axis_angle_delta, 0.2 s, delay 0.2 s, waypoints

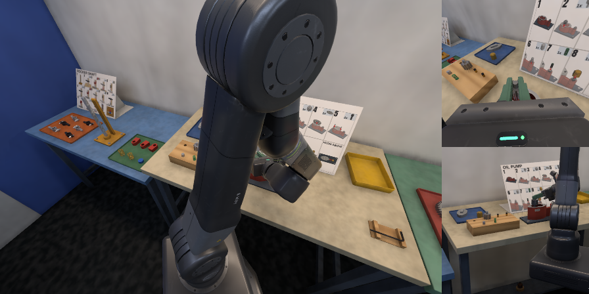R 315 -270 994, 91 -4 -42, -4 -100 0, 12. Camera -91 -22 1477, 70 -18 -69, -25 -97 0

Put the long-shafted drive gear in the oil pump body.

position: 0.0 0.0 -0.8; rotation: -0.69 -0.71 0.16 0.1; gripper: 0.0
